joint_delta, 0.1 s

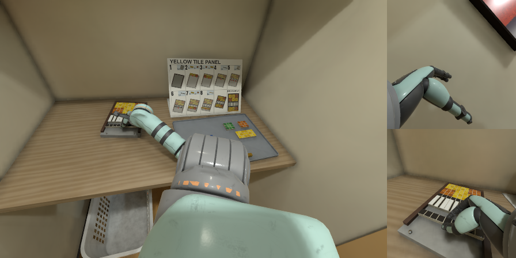R joints 4 34 29 96 39 -70 88, 457 -589 873, 59 18 -79, 28 -96 -1, 4, tips 13 27 104, 13 50 105, 6 38 54. L joints -31 21 -2 130 35 19 57, 348 285 990, 79 -59 17, -55 -80 -25, 81, tips 13 10 103, 18 -89 104, 3 -89 105. Torso joints 267. Base. Head -78 41. Camera 59 -84 1401, 9 -74 -67, -97 -21 10

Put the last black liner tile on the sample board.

R496496502497501516495496t502512496i502489496m500500500 B500500500 E500500
